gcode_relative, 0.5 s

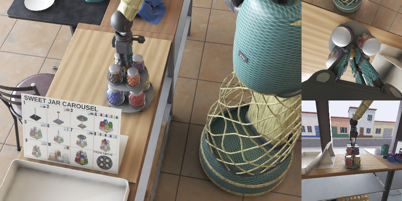R 643 -236 1057, 1 1 -100, 66 75 1, 12. Base. Camera 1120 879 2388, -28 -53 -80, -87 50 -3

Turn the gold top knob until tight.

G91 G1 X0.0 Y0.2 Z-0.2 A0.1 B0.4 C-56.9 S12.4
